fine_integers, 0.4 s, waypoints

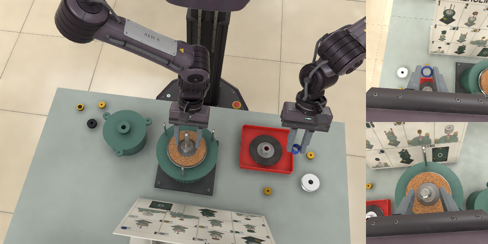R 454 7 205, 50 1 -86, 2 -100 0, 51. L 472 297 319, 50 1 -86, 1 -100 0, 23. Base. Camera 842 75 1178, -42 -8 -90, -16 99 -2
45431,691,20459,-30273,-253,-8160,5076,47164,29713,31949,-30307,-198,-8159,2275,0,0,0

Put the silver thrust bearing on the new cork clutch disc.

45262,158,29481,-30261,-293,-8107,5076,46778,23985,31954,-30301,-198,-8167,1037,35,29,-2
